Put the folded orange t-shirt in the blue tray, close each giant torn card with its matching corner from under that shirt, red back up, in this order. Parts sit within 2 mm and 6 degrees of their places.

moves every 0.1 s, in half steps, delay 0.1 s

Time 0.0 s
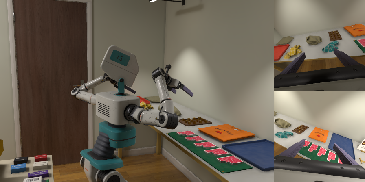C509 R573563653566551555564498424128e540583566 L485586804575551543546508411128e370590778

hold
R500496500 L500496500
R500486500e500486500 L500486500e500486500
R500472500e504472501 L500472500e498470498
R500460500e504460501 L500460500e498456498
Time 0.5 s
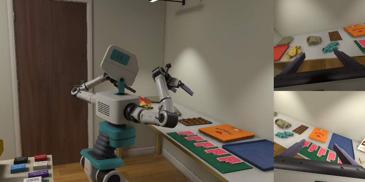C509 R573559653566551555564498424128e540579566 L485583804575551543546507411128e370587778

R500452500e498450500 L500452500e502452502
R500444500e488442496 L500444500e507454507
R500448500e488448496 L500450500e507458507
R500460500e496460499 L500460500e502464502
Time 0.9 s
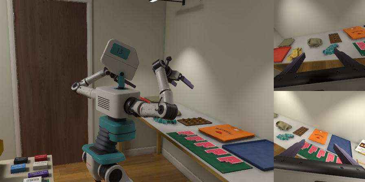C509 R573548653566551554564498423128e538568565 L485572804575551543546508411128e371577779

R500466500e502468500 L500466500e498464500
R500464500e504466501 L500464500e498462498
R500462500e504464501 L500462500e498460498
R500460500e502460500 L500460500e500460500
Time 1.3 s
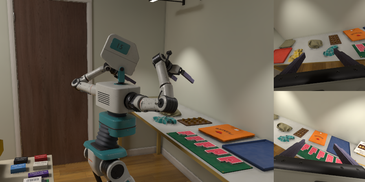C509 R573540653566551555564498424128e538560565 L485563804575551543546508411128e371569779

R500458500e500458500 L500458500e500458500
R500458500e500458500 L500458500e500458500
R500460500e502462500 L500460500e498458498
R500470500e508470503 L500468500e495460493
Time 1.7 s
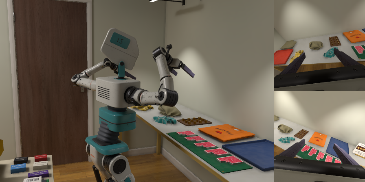C509 R573530653566551555564498424128e538551565 L485554804575551543546508411128e371560779

R500482500e513484504 L500482500e491470490
hold
hold
hold
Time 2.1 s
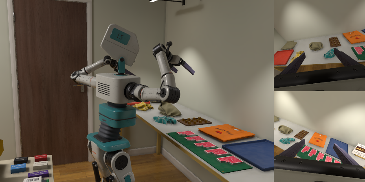C509 R573528653566551555564498424128e540549566 L485552804575551543546508411128e370556778

hold
R500500500
B503500498
B511500493
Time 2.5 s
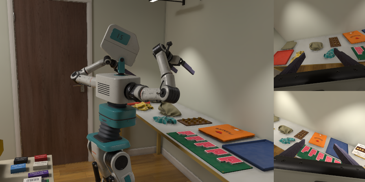C509 R573528653567551554564498423128e540549566 L485552804575551543546508411128e370556778

B524500485
B537499477
R506502503 L508502503 B548499470
B556498465
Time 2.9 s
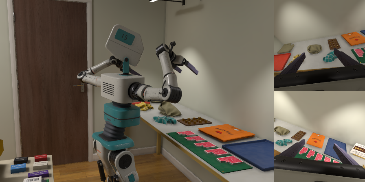C509 R584528653570551550559498419128e545549569 L506552810578551538540508409128e389556792

B561498462
B562498461
B560498462
B555498465
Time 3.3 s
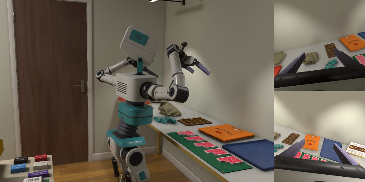C509 R604528653575551541549498413128e555549573 L545552818581551528529507404128e427556813

B547498470
B536499477
B524499484
L494498499 B511500493
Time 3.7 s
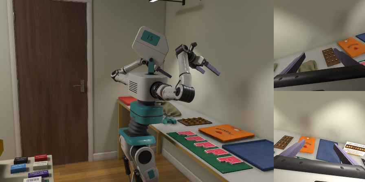C509 R616529651578551536543498410128e561549575 L570552820583551522521507403128e452556824

L494498499
hold
hold
hold
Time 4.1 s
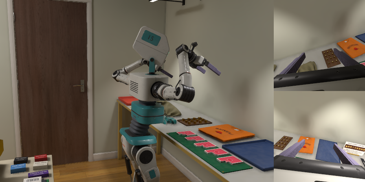C509 R616528651578551536543498410128e562549575 L569552820583551522521508403128e452556824

hold
hold
E500501
E498514
E493540
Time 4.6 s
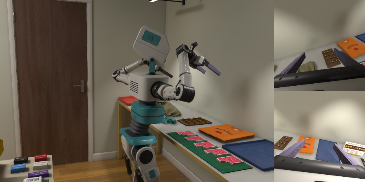C509 R616528651578551536542498410128e562549575 L570552820583551522521508403128e452556824

E488568
E486581
E488572
E492546
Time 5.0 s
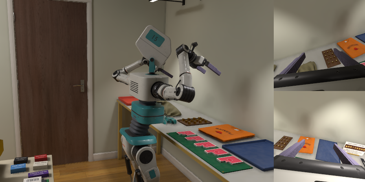C509 R616528651578551536542498410128e562549575 L570552820583551522521508403128e452556824

hold
hold
hold
hold
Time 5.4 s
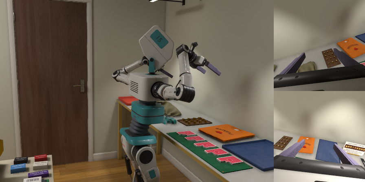C509 R616528651578551536542498410128e562549575 L570552820583551522521508403128e452556824

hold
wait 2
Re487498496
hold
Re477492496
